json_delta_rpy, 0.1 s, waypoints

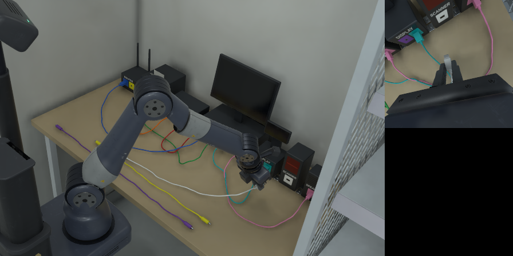R 514 -324 877, 41 -8 -91, -21 -98 -1, 16. Base. Camera -528 -834 1969, 62 48 -61, 66 -75 8

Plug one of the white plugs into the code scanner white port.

{"arm": {"position": {"x": 63.5, "y": -39.4, "z": -12.1}, "rotation": {"roll": -0.1, "pitch": -0.4, "yaw": 5.7}, "grip": 0.00}, "base": {"forward": 0.2, "left": 0.1, "turn_left": 0.0}}
